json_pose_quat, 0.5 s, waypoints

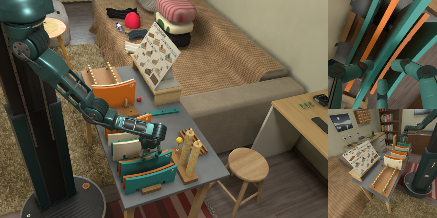R 350 343 940, 0 0 -100, 96 -27 0, 33, tips 0 -25 152, 22 13 153, -21 12 152. Base. Camera 1008 -231 2014, -54 52 -66, 61 78 11
{"arm": {"position": [0.350, 0.343, 0.940], "rotation": [0.001, -0.795, -0.606, -0.002], "gripper": 0.033, "thumb": [0.000, -0.025, 0.152], "index": [0.022, 0.013, 0.153], "middle": [-0.021, 0.012, 0.152]}, "base": [0.000, 0.000, 0.000]}

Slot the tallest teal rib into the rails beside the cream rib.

{"arm": {"position": [0.356, 0.340, 0.939], "rotation": [-0.002, -0.796, -0.606, -0.002], "thumb": [0.000, -0.024, 0.153], "index": [0.022, 0.013, 0.152]}}
